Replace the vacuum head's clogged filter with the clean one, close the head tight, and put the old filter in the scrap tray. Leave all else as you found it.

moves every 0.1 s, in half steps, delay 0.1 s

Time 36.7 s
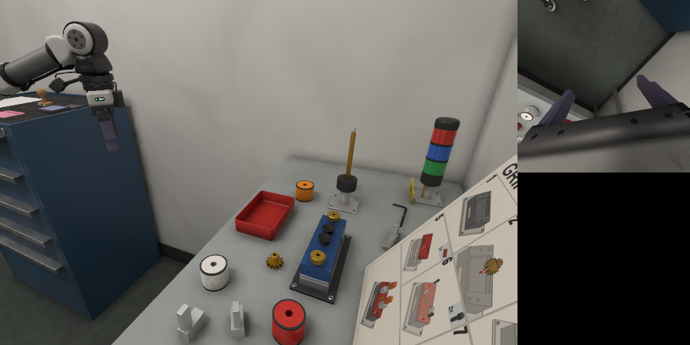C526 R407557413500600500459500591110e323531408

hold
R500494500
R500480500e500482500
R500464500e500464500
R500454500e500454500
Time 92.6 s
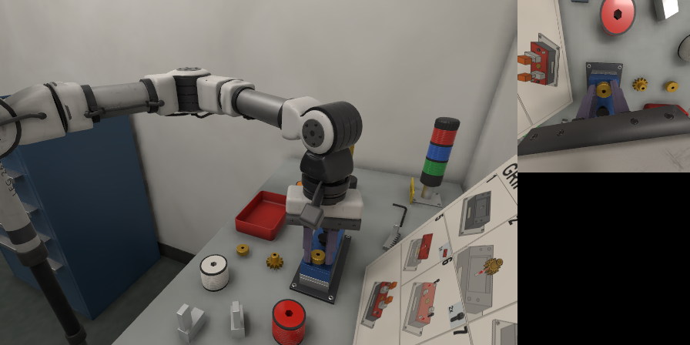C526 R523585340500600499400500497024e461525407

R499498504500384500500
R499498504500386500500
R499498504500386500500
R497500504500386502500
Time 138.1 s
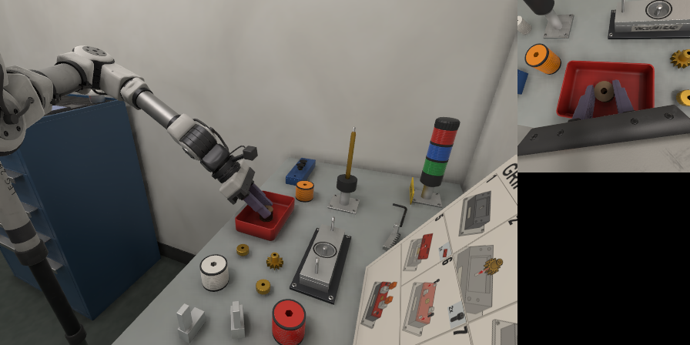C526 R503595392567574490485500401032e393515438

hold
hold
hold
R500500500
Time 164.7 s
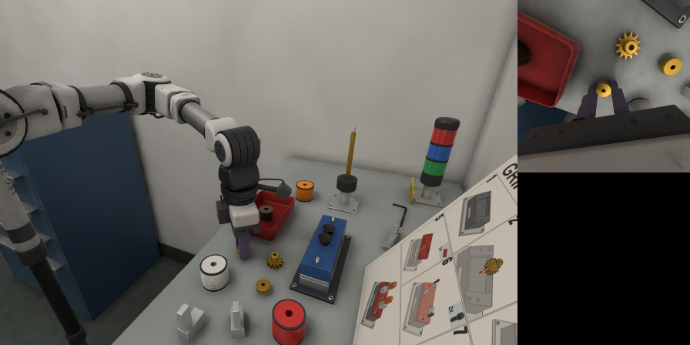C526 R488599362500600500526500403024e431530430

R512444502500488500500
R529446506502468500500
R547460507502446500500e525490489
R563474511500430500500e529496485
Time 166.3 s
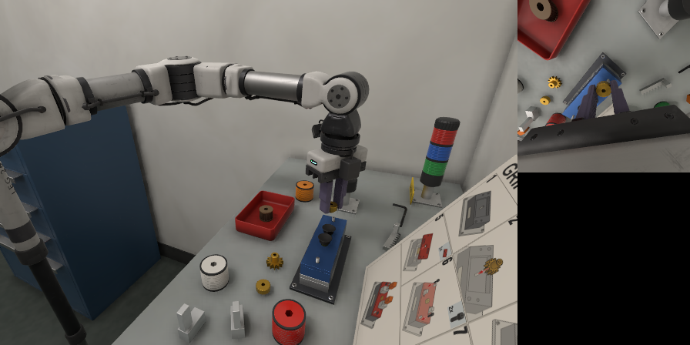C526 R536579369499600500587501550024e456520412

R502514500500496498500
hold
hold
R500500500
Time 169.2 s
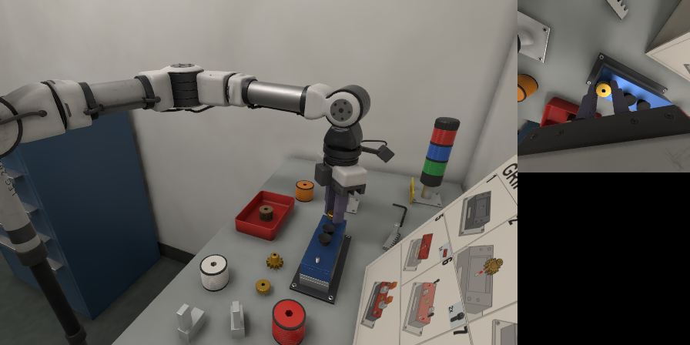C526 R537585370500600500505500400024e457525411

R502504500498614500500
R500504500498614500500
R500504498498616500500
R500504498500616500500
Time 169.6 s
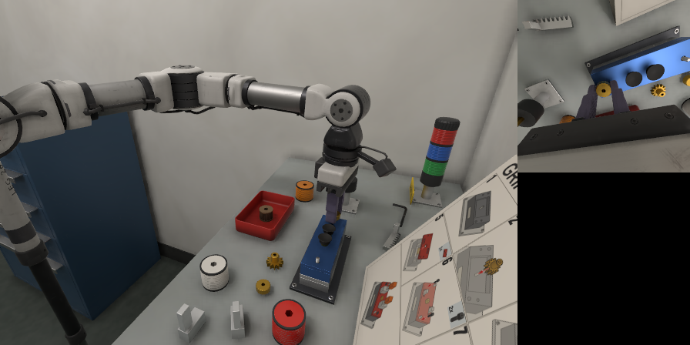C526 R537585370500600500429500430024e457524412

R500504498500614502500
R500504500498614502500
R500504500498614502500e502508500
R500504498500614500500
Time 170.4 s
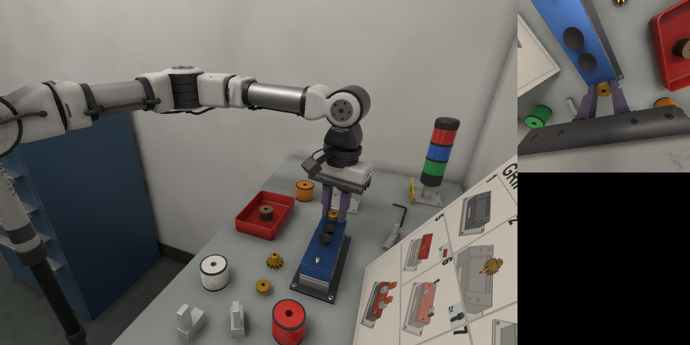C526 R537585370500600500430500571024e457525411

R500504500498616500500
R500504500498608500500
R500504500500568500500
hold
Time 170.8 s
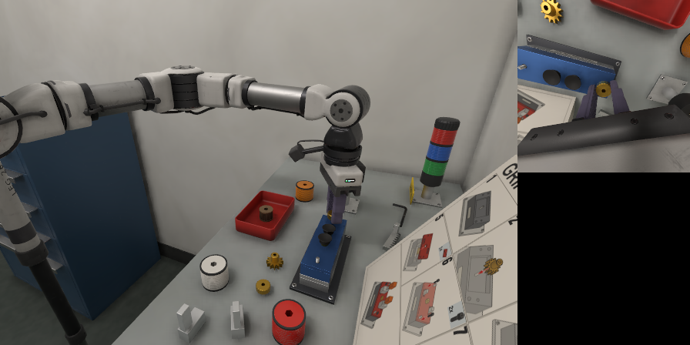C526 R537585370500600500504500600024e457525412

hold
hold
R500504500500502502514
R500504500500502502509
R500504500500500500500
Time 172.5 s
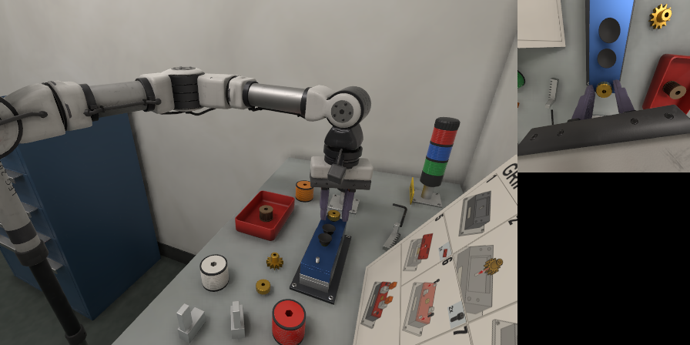C526 R537585370500600499400500492033e457525411

R498498500502388500500
R498498500500388500500
R500500500500386498500
R502500500502386500500e500504500
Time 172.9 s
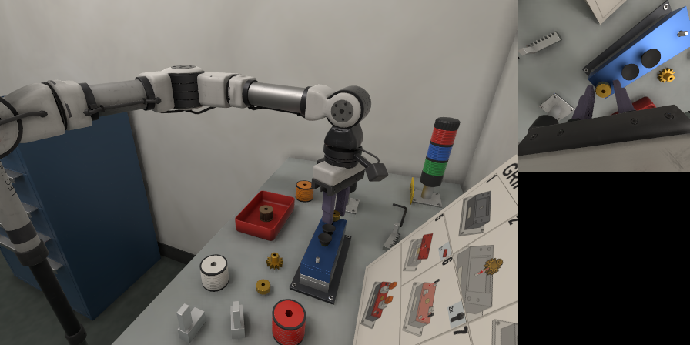C526 R537585370500600499439499421033e457524412

R500500500502388500500
R500500500500388500500
R500500500500388500500
R500500502500386500500
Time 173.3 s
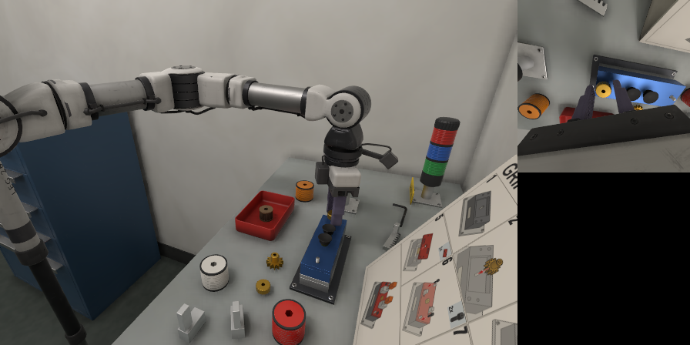C526 R537585370500600500507500400033e457525411

R500500500502386500500
R500500500502388500500
R500498500502388500500
R500498500500386500500
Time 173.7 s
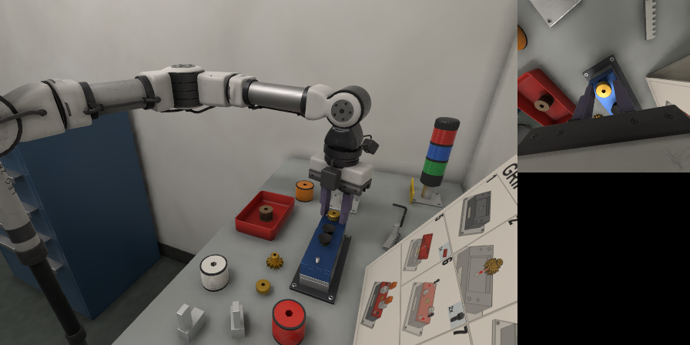C526 R537585370500600500585500447033e457524411

R500500500500386500500
R500500500502388500500
R500500500502388500500e500504500
R500500500500412500500
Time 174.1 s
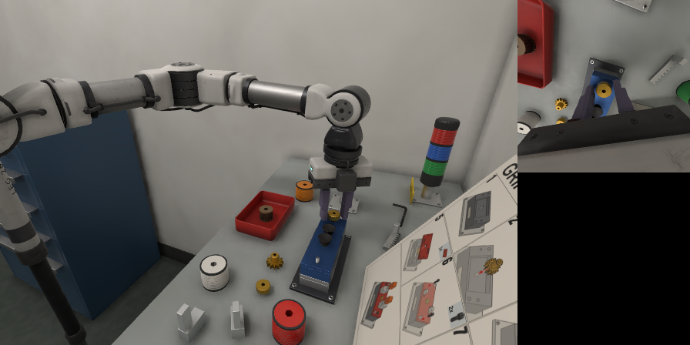C526 R537585370500600500596501528033e457523411

R500500500500456500500
hold
R500500500
R500500500500500500467
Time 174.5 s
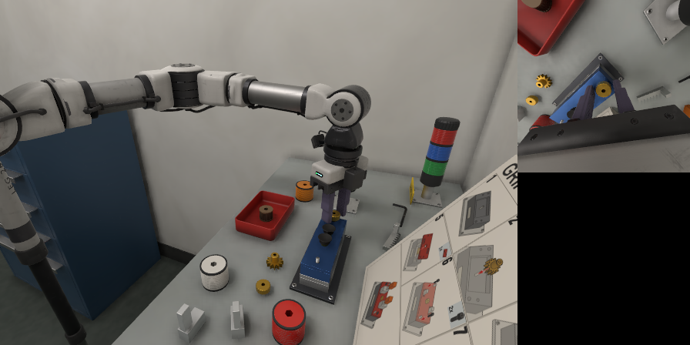C526 R537585370500600500583501555033e457524411

hold
hold
hold
hold
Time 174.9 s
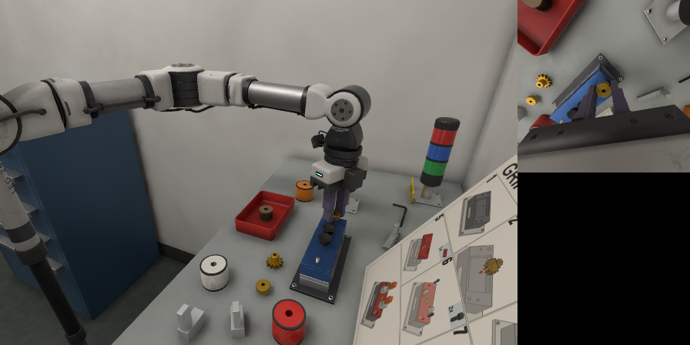C526 R537585370500600499583501555025e457524411

hold
R500500500500526500500
R500500500500570500500
R500500500500602500500
R500500500498612500500
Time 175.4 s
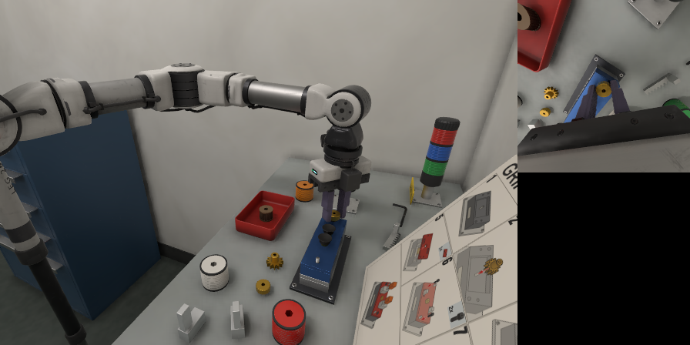C526 R537585370500600500599500514025e457524411

R500500500498612500500
R500500500498612500500
R500500500500614500500
R500500500500614500500
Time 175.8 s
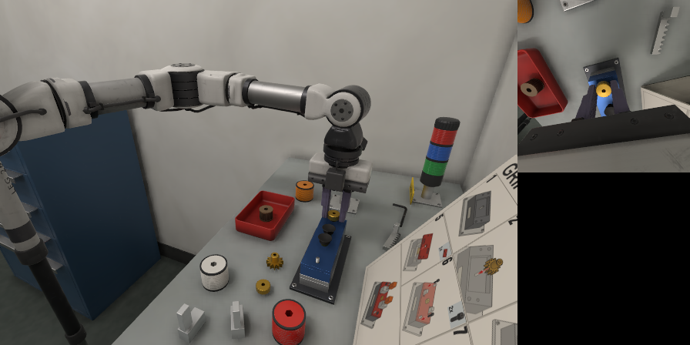C526 R537585370500600500577500436025e457523411

R500500500498612500500e500512502
R500500500498612500500
R500500500498614500500
R500500500498614500500
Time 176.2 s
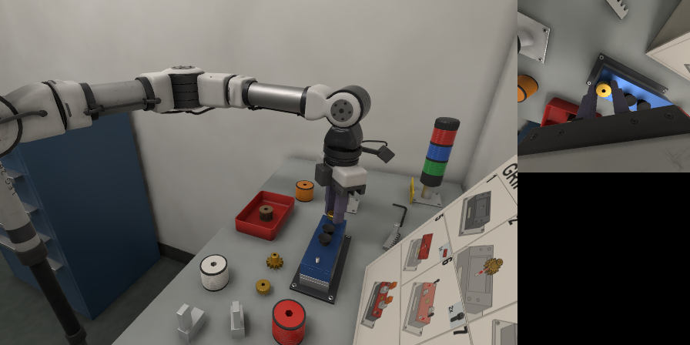C526 R537585370500600500515500401025e457525412

R500500500500612500500
R500500500500612500500
R500500500498614502500
R500500500498614502500
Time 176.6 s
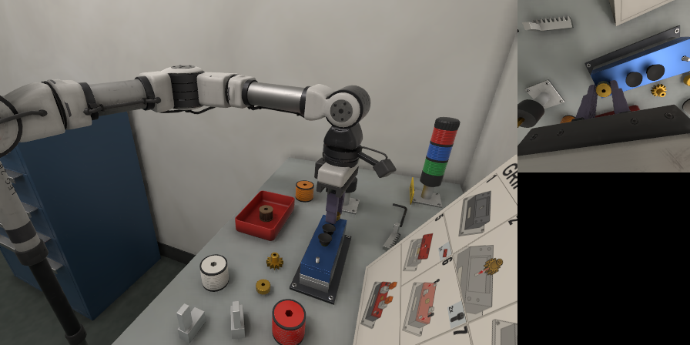C526 R537585370500600500428500430025e457524412

R500500500500612500500
R500500500500612500500
R500500500498614502500e502506500
R500500500498614502500
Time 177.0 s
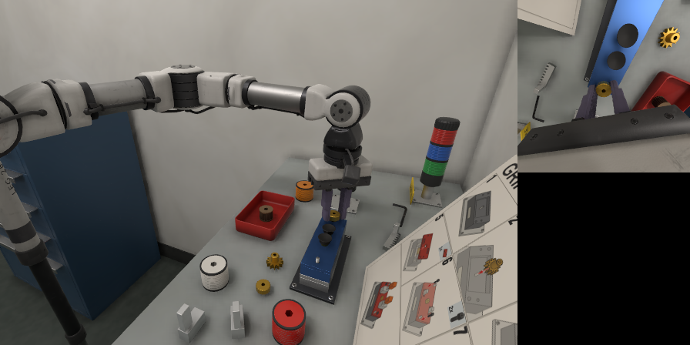C526 R537585370500600500400500496025e457524412

R500500500500612502500
R500500500500612500500
R500500500500614500500
R500500500500614500500
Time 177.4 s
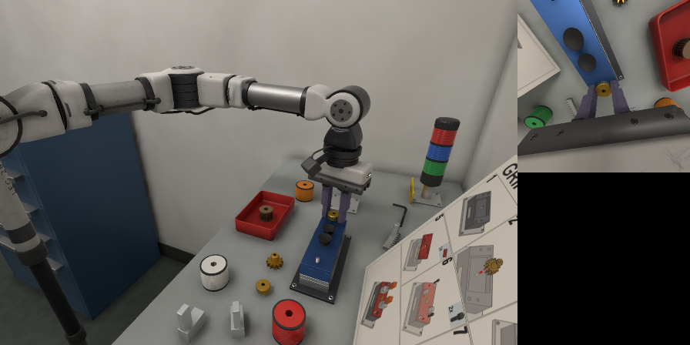C526 R537585370500600500430500571025e457525412

R500500500500614500500e500506502
R500500500500612500500
R500500500500588502500
R500500500500544500500
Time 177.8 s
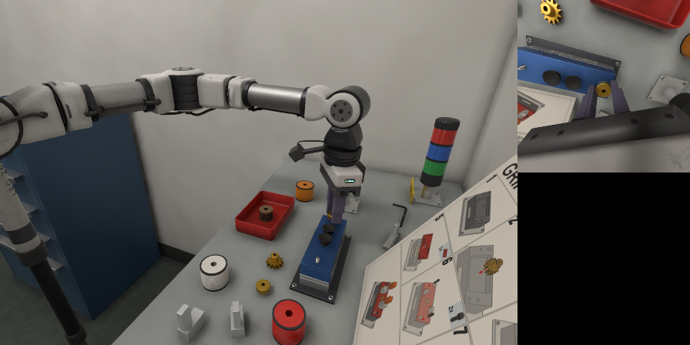C526 R537585370500600500510500599025e457525411

hold
hold
R500500500500500500514
R500500500500500500508
hold
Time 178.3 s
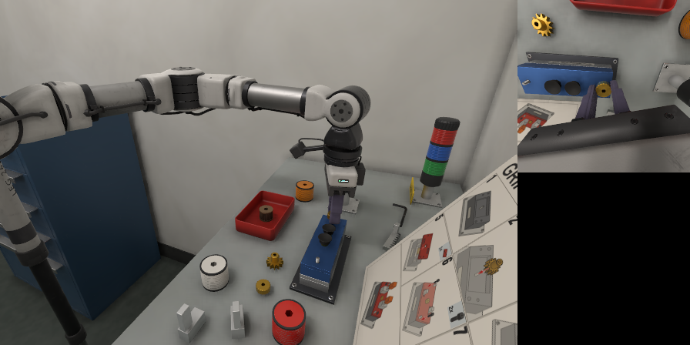C526 R537585370500600500515500599025e457525412

hold
R500500500500492500500
R500500500500454500500
R500500500500412500500
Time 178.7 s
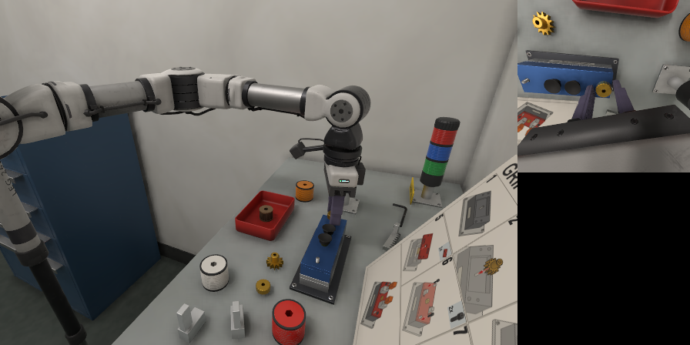C526 R537585370500600500501500600033e457525412

R500500500500392500500
R500500500500388500500
R500500500500386500500
R500500500500386500500e500504502
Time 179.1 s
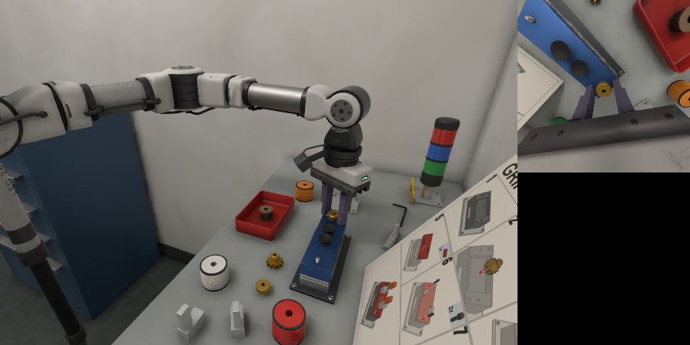C526 R537585370500600500436500577033e457525412

R500500500500386500500
R500500500500388500500
R500500500502388500500
R500500500502388500500
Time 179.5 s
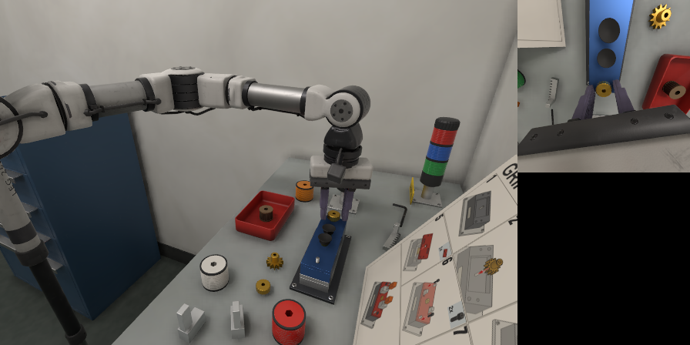C526 R537585370500600499400500503033e457525412

R500500500500386500500
R500500500500386500500
R500500502500388500500
R500500500502388500500e500504502
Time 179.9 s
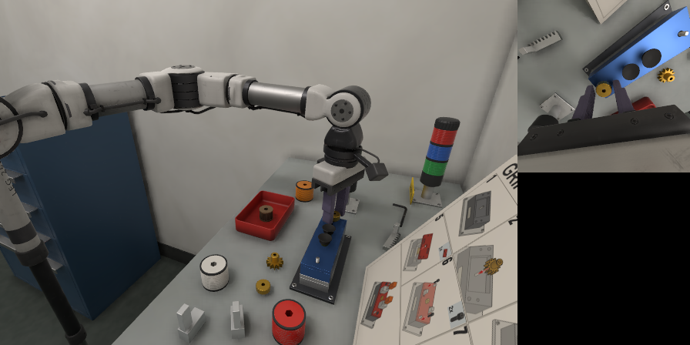C526 R537585370500600499431499428033e457524411

R500500500502386500500
R500500500500386500500
R500500500500388498500
R500500500502388500500
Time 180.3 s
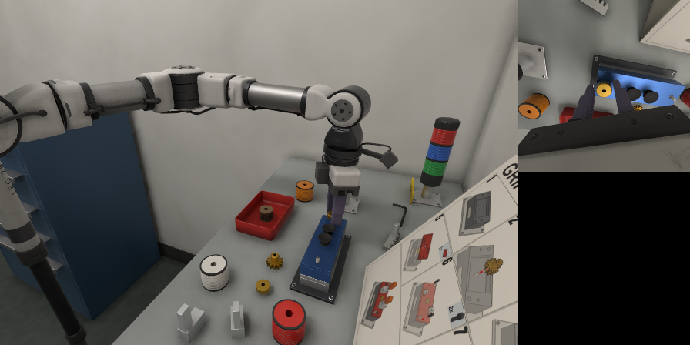C526 R537585370500600499508499400033e457525411

R500500500502388500500
R500500500500388500500
R500500500500386500500
R500500500500386500500
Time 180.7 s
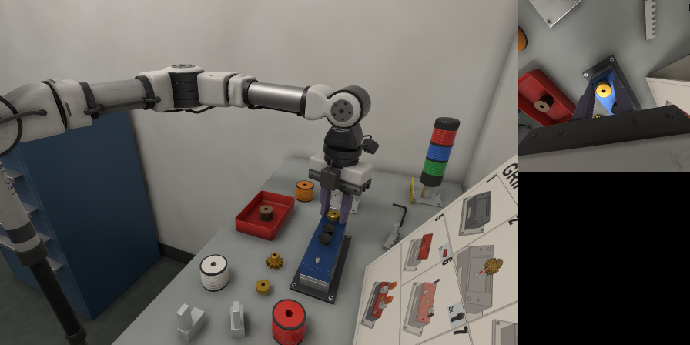C526 R537585370500600499585500447033e457524412

R500500500502388500500
R500500500502388500500
R500500500502386500500e500506500
R500500500500394500500
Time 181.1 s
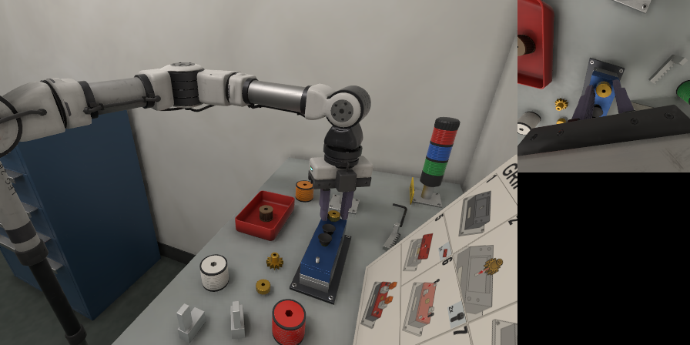C526 R537585370500600500598500518033e457523411

R500500500500434500500
R500500500500476500500
hold
R500500500500500500467
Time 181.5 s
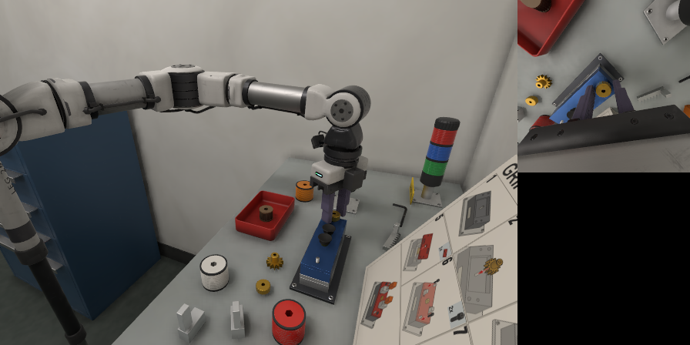C526 R537585370500600499583500555033e457524412

hold
hold
hold
hold
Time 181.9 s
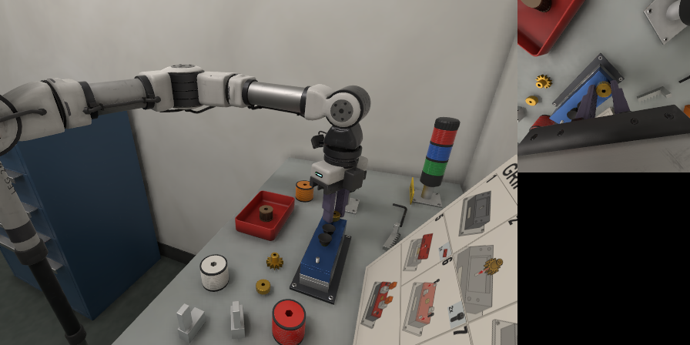C526 R537585370500600499583500555025e457524412

hold
R500500500500508500500
R500500500500546500500
R500500500500588500500
R500500500500610500500
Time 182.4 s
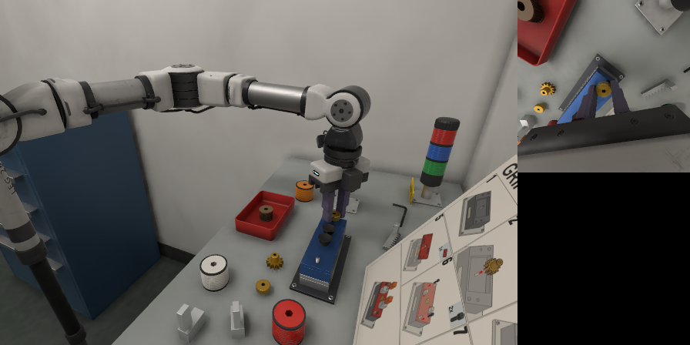C526 R537585370500600500594500535024e457524412

R500500500500614500500
R500500500498612500500
R500500500498612500500
R500500500500614500500
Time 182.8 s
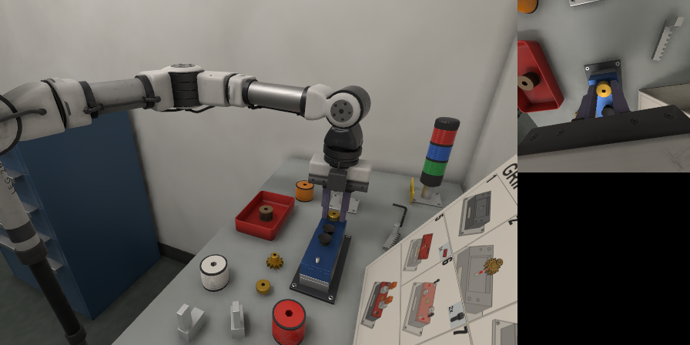C526 R537585370500600500583500445024e457524411

R500500500500614500500
R500500500498612500500e500510502
R500500500498612500500
R500500500498614500500
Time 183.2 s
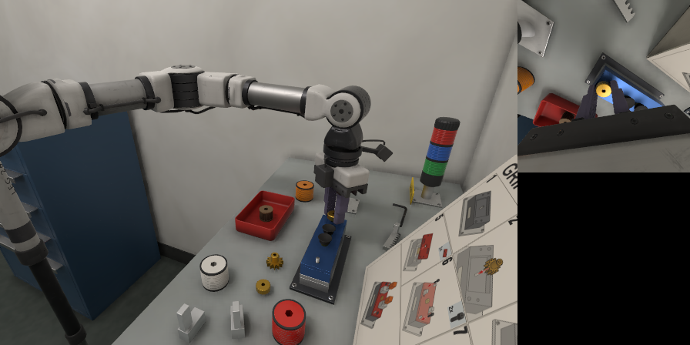C526 R537585370500600500515500401024e457525412

R500500500498614500500
R500500500500612500500
R500500500500612502500
R500500500500614502500
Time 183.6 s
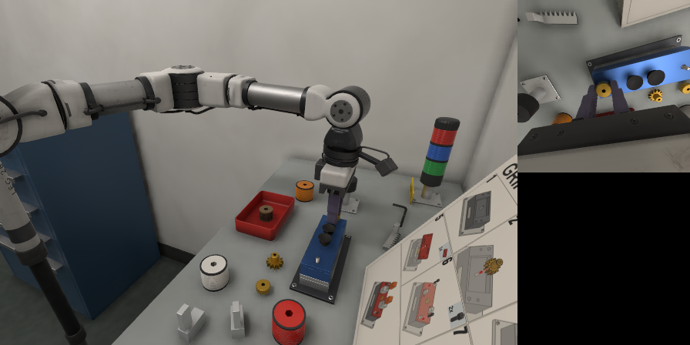C526 R537585370500600500445500417024e457525412

R500500502498614502500
R500500502498612502500
R500500502500612500500e500508502
R500500500500614500500
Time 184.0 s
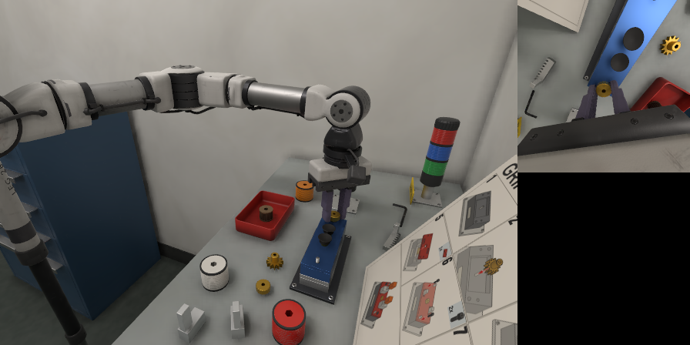C526 R537585370500600500400500496024e457525412

R500500500500614500500
R500500500500612500500
R500500502500612502500
R500500502500614502500
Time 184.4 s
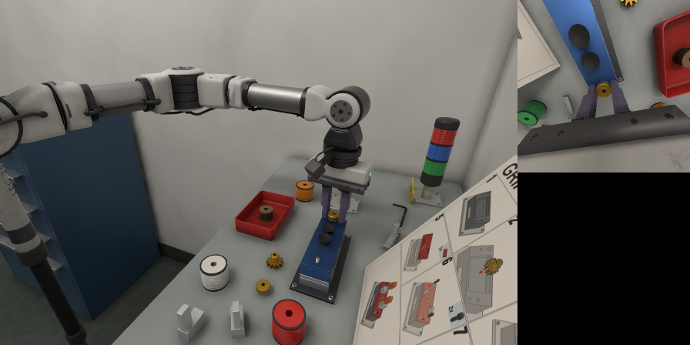C526 R537585370500600500423500564024e457525412

R500500502500614500500
R500500500498612500500
R500500500498604500500
R500500500500566500500
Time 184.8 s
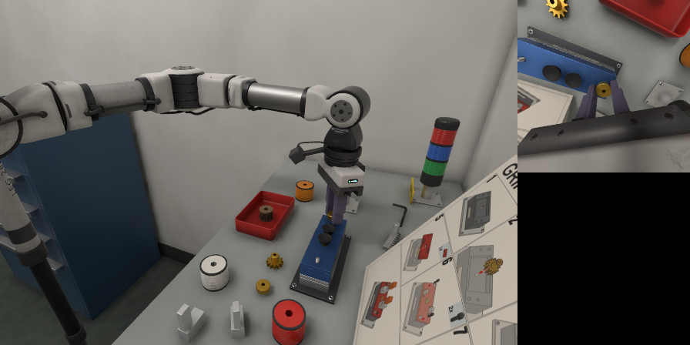C526 R537585370500600500495500600024e457525412

R500500500500526500500
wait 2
R500500500500500500515
R500500500500500500508
hold
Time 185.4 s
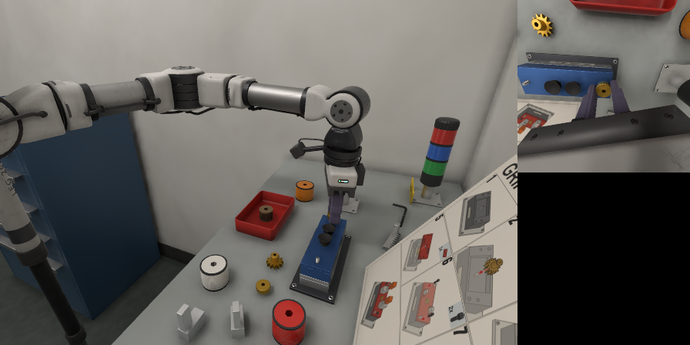C526 R537585370500600500515500599024e457525412

hold
hold
hold
R500500500500492500500
R500500500500452500500
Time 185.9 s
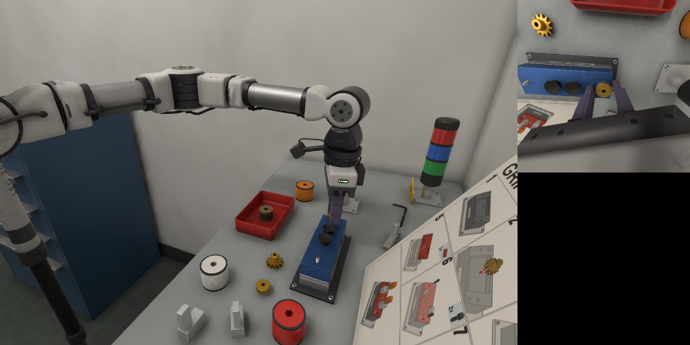C526 R537585370500600500515500599032e457525412

R500500500500412500500e500506502
R500500500500392500500
R500500500500388500500
R500500500502386500500
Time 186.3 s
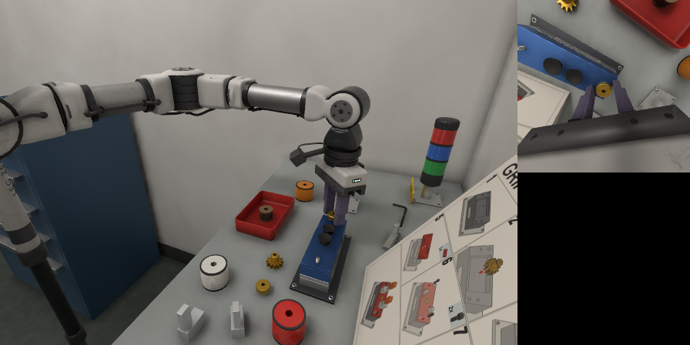C526 R537585370500600499462500593032e457526412

R500500500502386500500
R500500500500388500500
R500500500500388500500
R500500500500386500500
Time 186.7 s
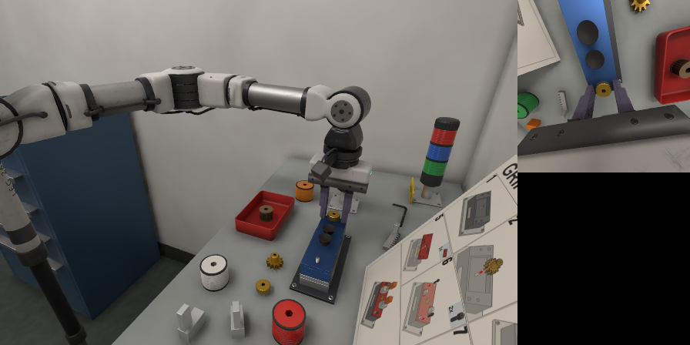C526 R537585370500600500406500534032e457525411

R500500500500386500500e500504502
R500500502502388500500
R500500500502388500500
R500500498500388498500
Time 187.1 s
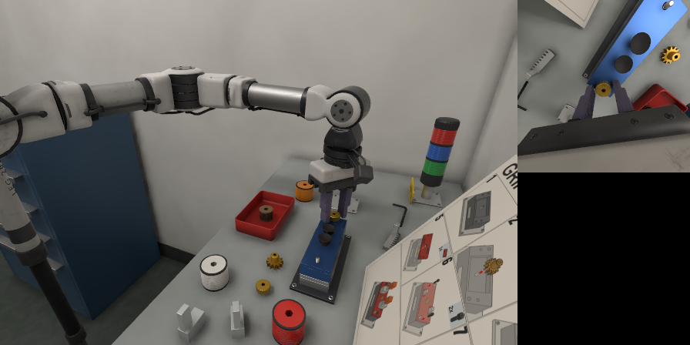C526 R537585370499600500412499453032e457525411

R500500500500388498500
R500500502500386500500
R500500500500386500500
R500500500502388500500e502504498
